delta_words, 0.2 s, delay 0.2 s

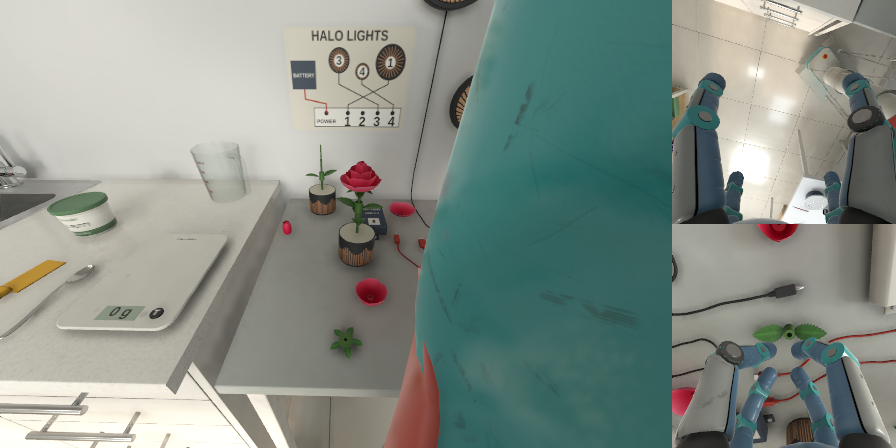R 305 284 402, 1 100 0, -85 1 -53, 23, tips 0 -19 123, 18 0 123, 0 18 123, -18 0 123. L -398 -140 -102, 0 100 0, 51 0 86, 126, tips 0 73 123, 73 0 123, 0 -73 123, -73 0 123. Base. Head -59 34. Camera 1226, 0 56 83, 100 0 0

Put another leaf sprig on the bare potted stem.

R right 7 down 11 near 4 ccw 2 open 1t500500500i499500500m500500500r500500500 L right 0
